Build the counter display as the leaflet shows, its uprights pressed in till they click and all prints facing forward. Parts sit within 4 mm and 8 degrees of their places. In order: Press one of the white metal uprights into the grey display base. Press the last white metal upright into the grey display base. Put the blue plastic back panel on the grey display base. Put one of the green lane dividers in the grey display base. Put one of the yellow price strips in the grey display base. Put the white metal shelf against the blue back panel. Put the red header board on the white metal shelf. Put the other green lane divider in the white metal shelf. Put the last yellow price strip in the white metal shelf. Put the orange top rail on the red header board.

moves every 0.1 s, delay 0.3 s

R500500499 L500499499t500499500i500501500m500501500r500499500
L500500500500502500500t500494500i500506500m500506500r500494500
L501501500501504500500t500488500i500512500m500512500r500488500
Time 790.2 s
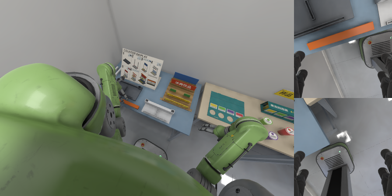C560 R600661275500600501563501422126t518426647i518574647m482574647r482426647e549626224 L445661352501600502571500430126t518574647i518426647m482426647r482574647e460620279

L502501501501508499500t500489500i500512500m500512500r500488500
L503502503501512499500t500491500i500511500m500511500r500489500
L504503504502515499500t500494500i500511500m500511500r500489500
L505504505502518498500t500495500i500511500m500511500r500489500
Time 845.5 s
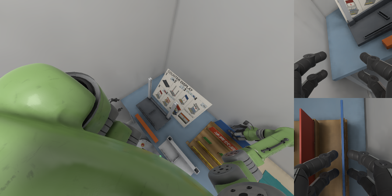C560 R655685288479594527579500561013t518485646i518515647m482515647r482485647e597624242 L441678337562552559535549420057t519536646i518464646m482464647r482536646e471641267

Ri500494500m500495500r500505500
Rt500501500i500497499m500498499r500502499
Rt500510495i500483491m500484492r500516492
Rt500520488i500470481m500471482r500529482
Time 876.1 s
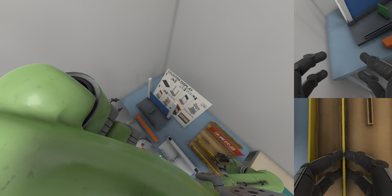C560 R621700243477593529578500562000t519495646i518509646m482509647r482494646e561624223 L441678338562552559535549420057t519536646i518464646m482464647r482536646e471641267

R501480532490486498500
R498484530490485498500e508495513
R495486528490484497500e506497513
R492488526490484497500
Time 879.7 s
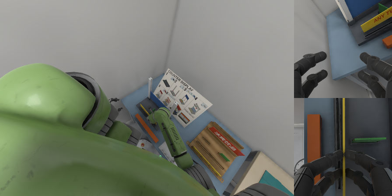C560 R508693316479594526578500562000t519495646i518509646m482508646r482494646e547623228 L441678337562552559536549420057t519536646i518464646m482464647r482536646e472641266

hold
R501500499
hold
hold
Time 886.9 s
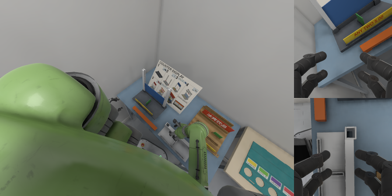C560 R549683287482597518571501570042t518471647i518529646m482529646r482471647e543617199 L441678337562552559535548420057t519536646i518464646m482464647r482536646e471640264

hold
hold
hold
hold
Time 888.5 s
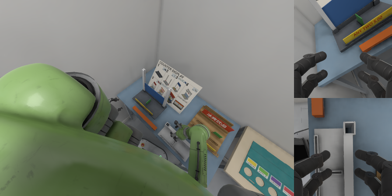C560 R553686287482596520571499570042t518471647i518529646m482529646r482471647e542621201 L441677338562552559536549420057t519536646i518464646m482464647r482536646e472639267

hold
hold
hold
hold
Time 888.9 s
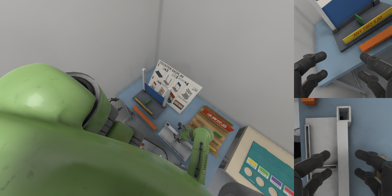C560 R558691285481596519571500570042t518471647i518529646m482529646r482471647e540625203 L441676338562552559536549420057t519536646i518464646m482464647r482536646e471638267

hold
R500500499
hold
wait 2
R500505500e501496501 Le500493500
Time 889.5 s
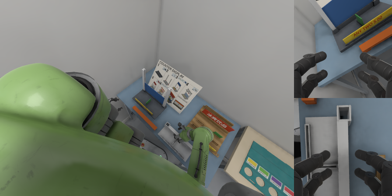C560 R558691285482596519571500570042t518471647i518529646m482529646r482471647e540625203 L441676338562552559536549420057t519536646i518464646m482464647r482536646e471638267

R500511500
R500517500
R500520500
R500518501
R500514500499500499500
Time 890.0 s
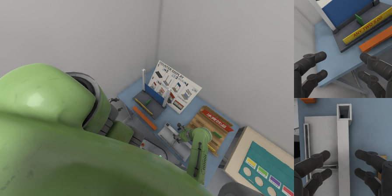C560 R558695285481597518571500570042t518471647i518529646m482529646r482471647e540626203 L441678338562552559535549420057t519536646i518464646m482464647r482536646e471638267

R500507500
R500502500500500500500
hold
hold
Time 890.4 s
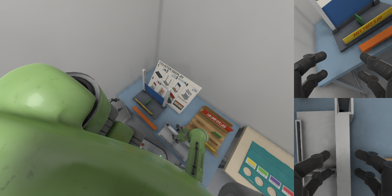C560 R558702285482597518571500570042t518471647i518529646m482529646r482471647e541628204 L441678338562552559536549420057t519536646i518464646m482464647r482536646e471638267

Rt500503500i500498500m500498500r500504500
Rt500505500i500495500m500495500r500506500
Rt500505500
Rt500505500i500495500m500495500r500506500
Rt500505500i500495500m500495500r500506500
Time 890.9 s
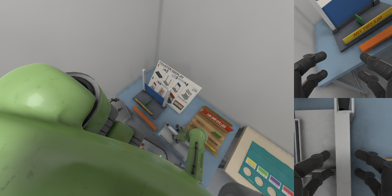C560 R558703285482597518571500570041t518471647i518528646m482528646r482472647e541628204 L441678338562552559536549420057t519536646i518464646m482464647r482536646e471638267

Rt500505500i500495500m500495500r500506500
Rt500505500i500495500m500495500r500506500
Rt500505500i500495500m500495500r500506500
Rt500505500i500495500m500499500r500501499
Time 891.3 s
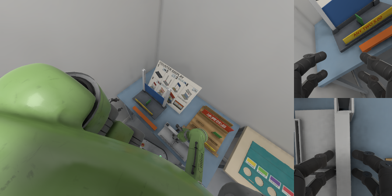C560 R558703285482597518571500570028t518478647i518523646m482523646r482479647e541628204 L441678338562552559536549420057t519536646i518464646m482464647r482536646e471638267

Rt500508497i500488496m500488496r500513495
Rt500523488i500467483m500467483r500534481
Rt500535477i500452465m500451465r500549464
R500498500t500537474i500449459m500449460r500551458
R500492500t500536475i500449460r500550459
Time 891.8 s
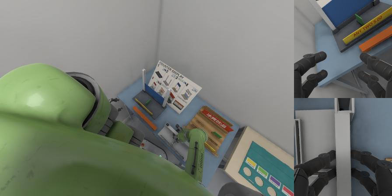C560 R558703285482597518571500570020t518483647i518519647m482519647r482483647e541628204 L441678338562552559536549420057t519536646i518464646m482464647r482536646e471638267

R500484500r500550460
R498472504501500500500t500535476
R495461509502500500500
R490455516504501500500e505497500 Le500499500
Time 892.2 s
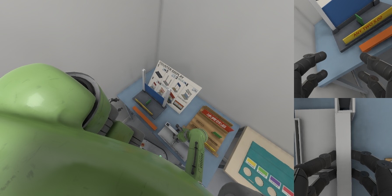C560 R558702285482597518571500570016t518486645i518518646m482518646r482485646e541628204 L441678338562552559536549420057t519536646i518464646m482464647r482536646e471638267

R487454522507502500500e506500501
R484455527510502501500e507504501 Le500499500
R482456528513502502500e506502501
R480457529514502503500e506500500
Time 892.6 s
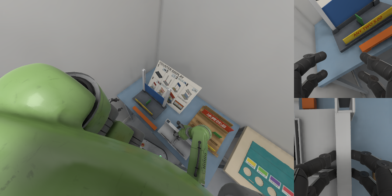C560 R556687289482596521572498570016t518486645i518518646m482518646r482486646e541625203 L441678338562552559536549420057t519536646i518464646m482464647r482536646e471638267

R479458529515503504500e506499502
R479459528514502505500
R479459528513502505500
R478458529512501504500
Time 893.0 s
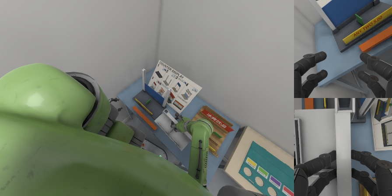C560 R548668301481590539574487566016t518486645i518518646m482518646r482486646e544626203 L441678338562552559536549420057t519536646i518464646m482464647r482536646e471637267

R478459529509500504500
R478458530506500504500
R478460530502499503500
R477460532498498501500
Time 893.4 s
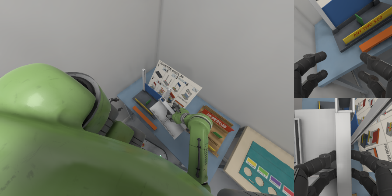C560 R539651314478580556577480560016t518486645i518518646m482518646r482486646e547625207 L441678338562552559536549420057t519536646i518464646m482464647r482536646e471637267

R477461534493498500500
R477464537489498499500e493471570
R478467539486497497500e489463573 Le500501500
R480473539485497495500
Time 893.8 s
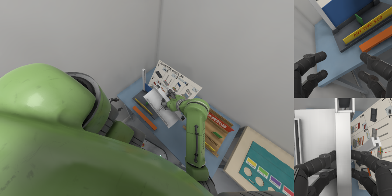C560 R529634328474577558577480561016t518486645i518518646m482518646r482486646e548622224 L441678338562552559536549420057t519536646i518464646m482464647r482536646e471637267

R482480538484497495500
R484488539485497495500
R485494541487497496500e487455555 Le500501500
R486501541490498497500
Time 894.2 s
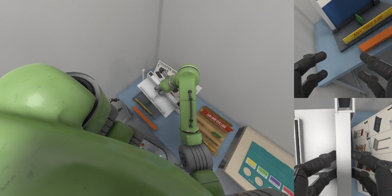C560 R520622344476588541574490566016t518486645i518518646m482518646r482486646e544607253 L441678337562552559536549420057t519536646i518464646m482464647r482536646e471638267

R488507540494499498500
R491511533497499498500
R495510523
R498507512501500500500
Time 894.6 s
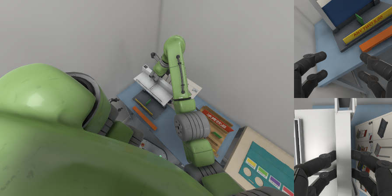C560 R513619361480596521571499571016t518486645i518518646m482518646r482486646e539589277 L441678337562552559536549420057t519536646i518464646m482464647r482536646e472639266

R501504504
hold
hold
hold
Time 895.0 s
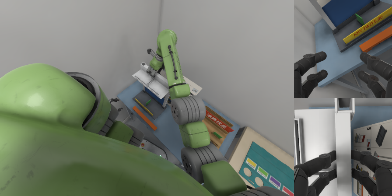C560 R510624371482597517570501571016t518486645i518518646m482518646r482486646e536583287 L442679337562552559536549420057t519536646i518464646m482464647r482536646e472639266

hold
R500501498500500499500
R500504497500500498500
R500505496t500535478i500449460m500449460r500549461
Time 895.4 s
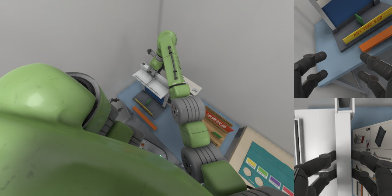C560 R510624372482597518570500571016t518486645i518518646m482518646r482486646e536584288 L441678337562552559536549420057t519536646i518464646m482464647r482536646e471639266

R501504497
R501504498
R501505498
R500506498
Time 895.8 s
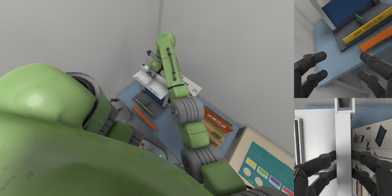C560 R510626372483597518570499571016t518486645i518518646m482518646r482486646e536585287 L442678337562552559536549420057t519536646i518464646m482464647r482536646e472639266

R501507499
R501502499
R501499498
hold
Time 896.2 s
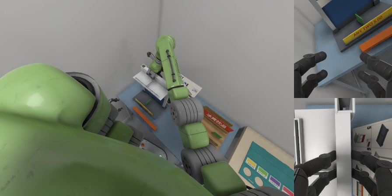C560 R510629372483597518570499571016t518486645i518518646m482518646r482485646e536587287 L442678337562552559536549420057t519536646i518464646m482464647r482536646e472639266

hold
hold
hold
R501497498
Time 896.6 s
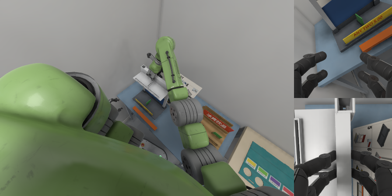C560 R510630372483597518570499571016t518486645i518518646m482518646r482485646e536587287 L442678337562552559536549420057t519536646i518464646m482464647r482536646e472639266

hold
hold
hold
R501498498
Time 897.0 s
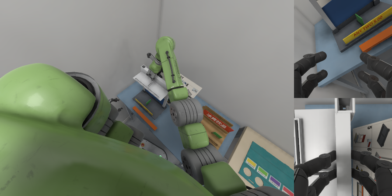C560 R510630372483597518570499571016t518486645i518518646m482518646r482485646e536587287 L442678337562552559536549420057t519536646i518464646m482464647r482536646e472639266

hold
hold
hold
R501499498
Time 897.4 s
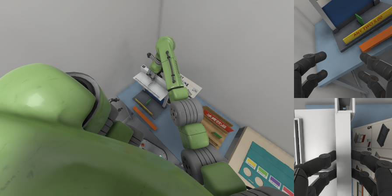C560 R510630371483597518570499571016t518486645i518518646m482518646r482485646e536587287 L442678337562552559536549420057t519536646i518464646m482464647r482536646e472639266

R501503498
R501508498
R501512498
R501514498
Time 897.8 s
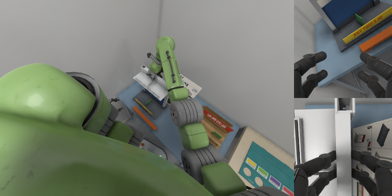C560 R510630371483597518570499571016t518486645i518518646m482518646r482485646e536587286 L442678337562552559536549420057t519536646i518464646m482464647r482536646e472639266

R501513498
R501510498
R501504498
R501500498
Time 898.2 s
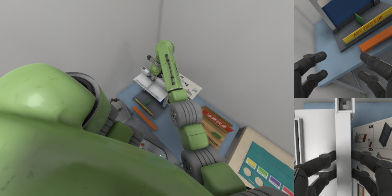C560 R510635371483597518570499571016t518486645i518518646m482518646r482485646e536590286 L442678337562552559536549420057t519536646i518464646m482464647r482536646e472639266

hold
hold
R501504498
R501510498
R501519498
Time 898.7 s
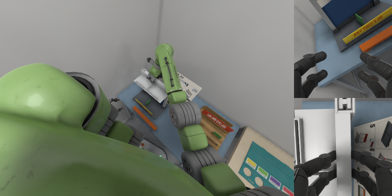C560 R510638371483597518570499571016t518486645i518518646m482518646r482485646e536592286 L442678337562552559536549420057t519536646i518464646m482464647r482536646e472639266

R501525498
R501529498
R501529498
R501529498
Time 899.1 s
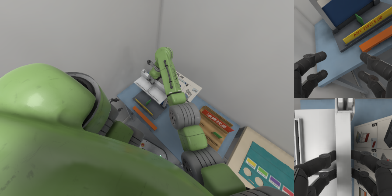C560 R510644371483597518570499571016t518486645i518518646m482518646r482485646e536594285 L442678337562552559536549420057t519536646i518464646m482464647r482536646e472639266

R501528498
R501523498
R501517498
R501511498t500534478i500449459m500449459r500549462
